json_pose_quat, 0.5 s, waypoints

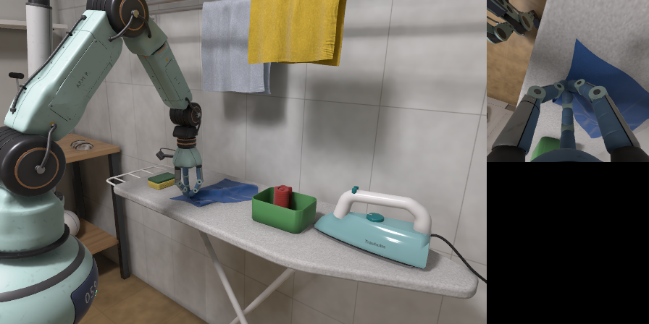R 276 360 917, -1 -1 -100, 73 68 -1, 0, tips 0 -7 147, 5 3 146, -9 4 147. Camera 339 -688 1329, 10 95 -29, 99 -11 1
{"arm": {"position": [0.276, 0.360, 0.917], "rotation": [0.002, -0.401, -0.916, 0.005], "gripper": 0.000, "thumb": [0.000, -0.007, 0.147], "index": [0.005, 0.003, 0.146], "middle": [-0.009, 0.004, 0.147]}}

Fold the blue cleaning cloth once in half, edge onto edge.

{"arm": {"position": [0.262, 0.374, 0.907], "rotation": [0.000, -0.401, -0.916, 0.000], "gripper": 0.039, "thumb": [0.000, 0.022, 0.126], "index": [-0.028, -0.016, 0.114], "middle": [0.026, -0.015, 0.116]}}
